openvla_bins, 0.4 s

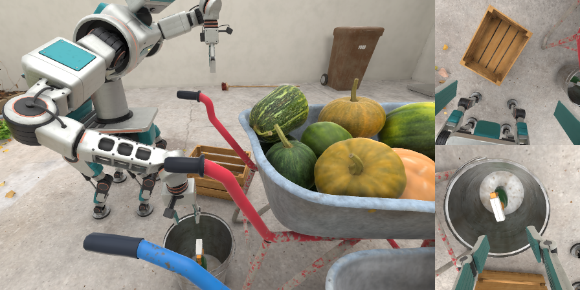R -109 259 755, 5 77 64, -100 7 0, 62. L -25 -370 1047, 2 86 50, 6 50 -86, 144. Camera 1001, -2 -86 -50

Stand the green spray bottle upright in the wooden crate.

134 126 133 128 127 125 109 128 128 128 128 128 128 255
